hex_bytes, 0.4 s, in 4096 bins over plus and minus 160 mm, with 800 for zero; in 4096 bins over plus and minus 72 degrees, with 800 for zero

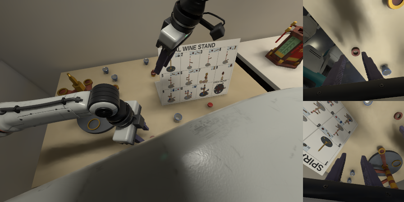R 39 286 343, -24 96 18, -59 0 -80, 43. L -29 453 122, 29 95 -5, 13 1 99, 47. Base. Head -23 57. Camera 545, 0 84 54, 100 0 0

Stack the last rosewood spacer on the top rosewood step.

800800800800800800AAC6D78549ED83580E8BCA1C800800800800800
